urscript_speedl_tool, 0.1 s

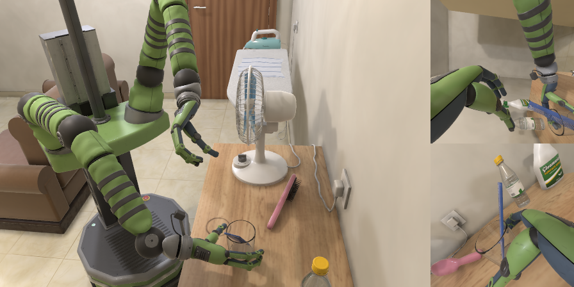R 29 732 598, 68 41 61, 67 0 -75, 118, tips 15 -28 141, 23 110 143, 6 110 144. L -53 489 671, 55 57 -61, 58 26 77, 55, tips 15 -6 146, 23 -76 144, 6 -76 144. Camera 1676, -3 56 83, 100 6 0

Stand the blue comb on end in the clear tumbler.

speedl(in_tool([-0.003, -0.009, -0.032, 0.00, 0.00, 0.00]), a=5) # right
rq_move(0) # right
set_thumb([0.000, 0.000, 0.000]) # right
set_index([0.000, 0.000, 0.000]) # right
set_middle([0.000, 0.000, 0.000]) # right
speedl(in_tool([0.000, 0.000, 0.000, 0.00, 0.00, 0.00]), a=5) # left
rq_move(134) # left
set_thumb([0.000, 0.000, 0.000]) # left
set_index([0.000, 0.000, 0.000]) # left
set_middle([0.000, 0.000, 0.000]) # left
